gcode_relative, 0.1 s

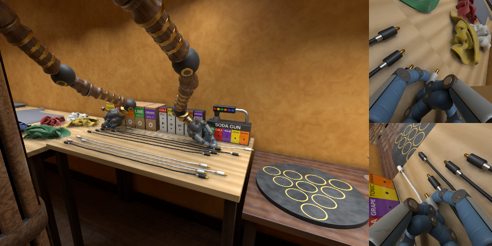R 722 -362 16, -6 -79 -60, 5 60 -80, 0, tips 0 21 144, 18 1 179, 0 -24 107, -17 -1 178. L 722 454 16, -10 79 -60, -8 60 80, 0, tips 0 -20 146, 14 -2 178, 0 23 110, -21 0 179. Base. Camera -224 -607 429, 87 39 -29, 41 -91 1

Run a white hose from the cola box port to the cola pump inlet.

T1 M100 (index) 0.0 -1.0 0.0
T2 G91 G1 X0.2 Y0.3 Z0.7 A0.2 B0.1 C0.0 S0.0
T2 M100 (index) -7.9 5.1 -1.0
T2 M100 (ring) 5.9 0.0 -4.3
